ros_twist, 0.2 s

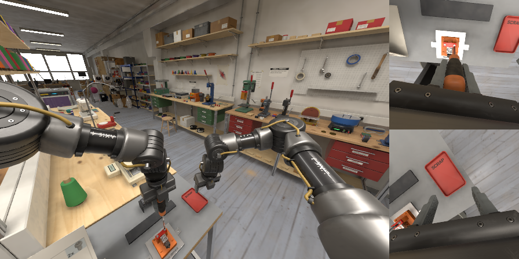R 560 -249 148, 31 0 -95, 1 -100 0, 69. L 489 -38 213, 0 0 -100, 25 -97 0, 29. Base. Camera 136 -35 673, 85 -33 -40, -36 -93 0

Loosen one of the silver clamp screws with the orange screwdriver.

right_twist: {linear: {x: 0.000, y: 0.000, z: 0.000}, angular: {x: 0.00, y: 0.00, z: 0.00}}
right_gripper: {position: 0.069}
left_twist: {linear: {x: 0.001, y: 0.007, z: -0.002}, angular: {x: 0.01, y: -0.01, z: -2.07}}
left_gripper: {position: 0.000}
cmd_vel: {linear: {x: 0.000, y: 0.000}, angular: {z: 0.00}}
